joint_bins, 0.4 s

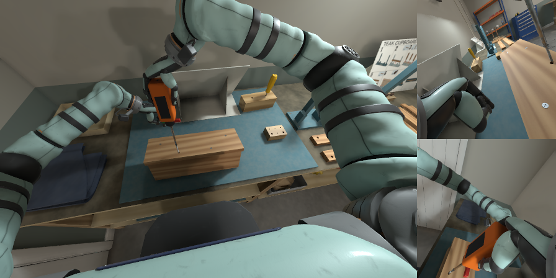R joints 89 40 -54 102 124 -81 44, 396 54 348, -29 10 -95, 41 91 -3, 34, tips 0 14 102, 17 58 105, 7 61 107. L joints 57 46 -49 83 123 -74 -8, 503 101 143, -23 -19 -95, -38 92 -9, 0, tips 18 -37 68, 14 -40 104, 5 -36 63. Torso joints 298. Base. Head -10 52. Camera 104 -13 595, 55 -11 -83, -17 -98 1

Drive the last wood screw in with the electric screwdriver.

125 128 127 132 123 131 129 60 128 128 128 128 128 128 128 128 128 128 128 128 128 128 128 128 0 128 128 128 128 128 128 128 128 128 128 128 128 128 128 128
